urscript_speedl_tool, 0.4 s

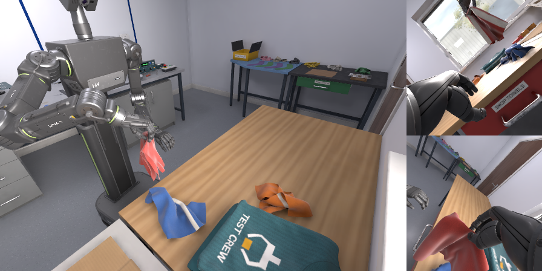R -211 365 562, 14 99 7, 87 -15 47, 0, tips 14 38 102, 18 50 105, 3 48 104, -11 44 102, -23 46 92. L -201 585 792, 47 78 -41, -58 63 52, 37, tips 13 -14 105, 18 -64 105, 4 -64 105, -10 -65 102, -23 -66 92. Base. Camera 1412, -1 54 84, 100 3 0

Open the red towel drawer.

speedl(in_tool([-0.014, -0.011, -0.008, -0.02, 0.01, 0.05]), a=5) # right
rq_move(255) # right
set_thumb([0.000, 0.000, 0.000]) # right
set_index([0.000, 0.000, 0.000]) # right
set_middle([0.000, 0.000, 0.000]) # right
set_ring([0.000, 0.000, 0.000]) # right
set_little([0.000, 0.000, 0.000]) # right
speedl(in_tool([0.055, 0.004, 0.025, 0.05, -0.02, -0.02]), a=5) # left
rq_move(141) # left
set_thumb([0.000, -0.004, 0.000]) # left
set_index([0.000, 0.000, 0.000]) # left
set_middle([0.000, 0.000, 0.000]) # left
set_ring([0.000, 0.004, 0.000]) # left
set_little([0.000, 0.000, 0.000]) # left
set_base([0.000, 0.000, 0.000])
